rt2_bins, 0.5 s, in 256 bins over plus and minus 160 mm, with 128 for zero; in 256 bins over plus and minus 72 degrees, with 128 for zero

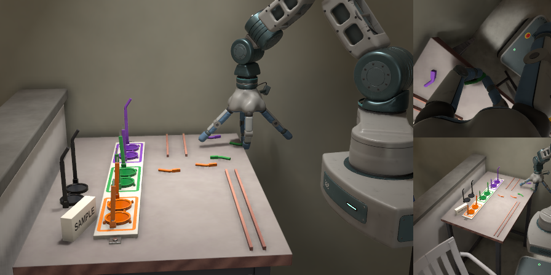R 216 -452 12, 0 0 -100, 15 99 0, 5, tips 0 -12 158, 124 0 139, 0 13 158, -123 0 139. Base. Camera 657 936 494, -22 -93 -31, -97 23 0

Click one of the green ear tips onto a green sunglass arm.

0 128 128 128 128 128 128 255 128 128 128 125 128 131 128 128 128 131 128 131 128 128 128
